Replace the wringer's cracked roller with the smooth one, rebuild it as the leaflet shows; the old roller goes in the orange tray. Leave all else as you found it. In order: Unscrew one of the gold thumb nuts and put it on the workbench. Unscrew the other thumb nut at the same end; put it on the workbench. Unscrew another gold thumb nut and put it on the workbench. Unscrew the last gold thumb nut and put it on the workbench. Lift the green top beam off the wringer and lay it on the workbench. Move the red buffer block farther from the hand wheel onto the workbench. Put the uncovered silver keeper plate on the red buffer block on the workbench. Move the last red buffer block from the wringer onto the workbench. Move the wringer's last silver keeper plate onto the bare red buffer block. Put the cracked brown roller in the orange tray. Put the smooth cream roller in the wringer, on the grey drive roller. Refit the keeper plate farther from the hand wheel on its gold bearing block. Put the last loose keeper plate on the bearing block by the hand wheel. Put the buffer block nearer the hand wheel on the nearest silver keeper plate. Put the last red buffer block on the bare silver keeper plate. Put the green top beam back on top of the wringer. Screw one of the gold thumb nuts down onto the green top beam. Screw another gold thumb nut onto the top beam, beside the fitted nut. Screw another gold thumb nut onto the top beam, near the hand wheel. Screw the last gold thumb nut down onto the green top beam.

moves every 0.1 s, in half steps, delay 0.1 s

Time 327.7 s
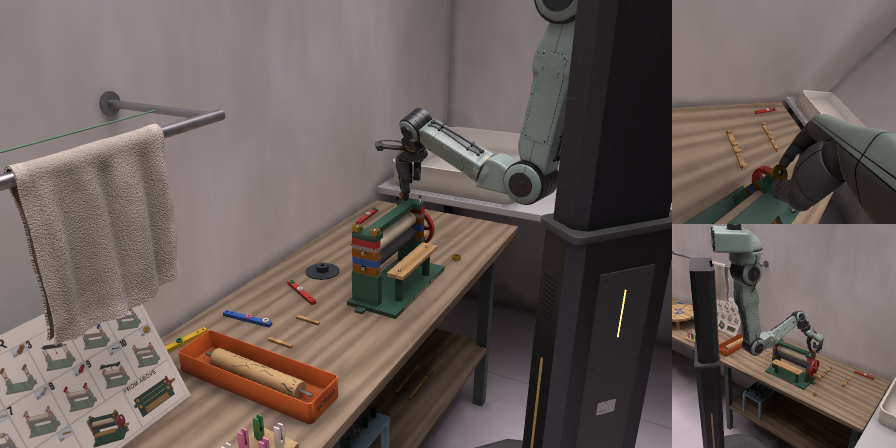C523 R543662681500600500508500600008t518537648i521576650m508552585r487548575e605623592

R498500499500580500500t507528490m500500496r500501497
R496498501500584500500t508528490m500500496r500501497
R495498502499562497500
R495498502499528497500t512528490m500501497r500501497
hold
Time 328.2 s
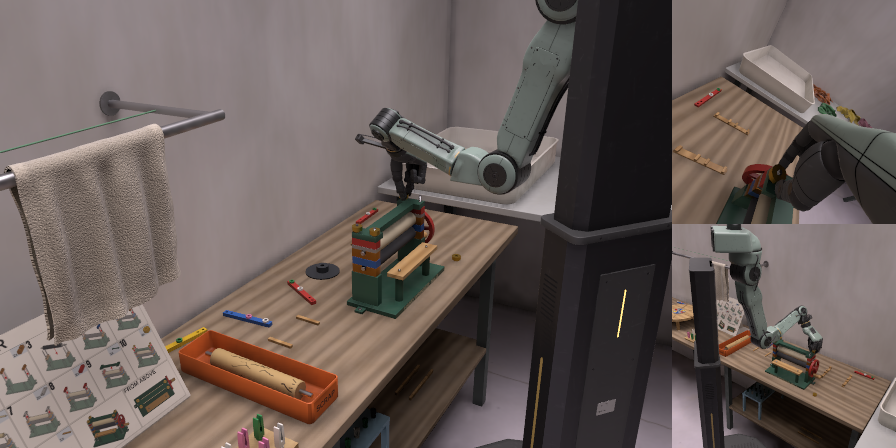C523 R544662681500600500568500573006t512539647i521574650m508552579r487549570e591620602

Rt516528490m500501498r500501498
Rt514525492i504476491r500501499
Rt506512497i502489497
R495500502t499500500i499500500m500500501r500499501
Rt499500500i500501500r500499501
